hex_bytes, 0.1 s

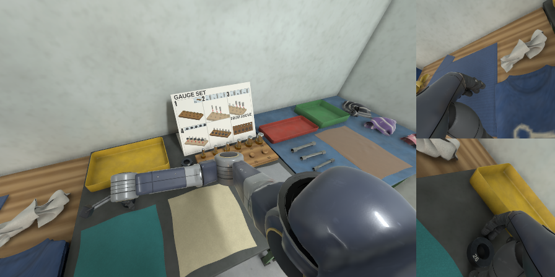R -307 583 305, 0 100 0, -68 0 73, 61, tips 15 9 124, 23 85 125, 6 85 125, -10 40 66, -21 39 59. L -555 378 -52, 0 100 0, 72 0 -69, 96, tips 15 12 123, 21 -106 124, 4 -106 125, -13 -107 122, -28 -104 102. Base. Head -34 41. Camera 600, 0 66 75, 100 0 0

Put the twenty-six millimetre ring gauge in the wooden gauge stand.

8008008008008008005B2800800800800800800800800800800800800800800800800800800800800800000800800800800800800800800800800800800800800800800800800800800
